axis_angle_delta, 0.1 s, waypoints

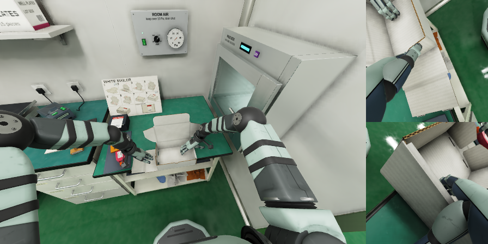R 528 -147 803, 2 -19 -98, -2 98 -19, 81, tips 13 -31 89, 18 110 90, 3 111 91, -10 111 88. L 455 177 890, -18 43 -89, -38 80 46, 26, tips 47 -87 63, 23 -121 81, 4 -129 85, -15 -120 84. Base. Camera 132 -15 1493, 69 -12 -71, -17 -99 0

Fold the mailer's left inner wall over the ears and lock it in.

right position: -0.1 -0.3 -1.0; rotation: -0.90 0.24 -0.37 3.3; thumb: 0.0 0.0 0.0; index: 0.0 0.0 0.0; middle: -0.2 -0.6 0.5; ring: 0.0 -0.1 0.0
left position: -1.0 0.8 -0.5; rotation: -0.61 -0.42 0.67 5.0; thumb: 0.0 0.0 0.0; index: 0.0 -0.1 -0.1; middle: 0.0 0.0 0.0; ring: 0.0 -0.2 -0.3
base: 0.0 0.0 0.0
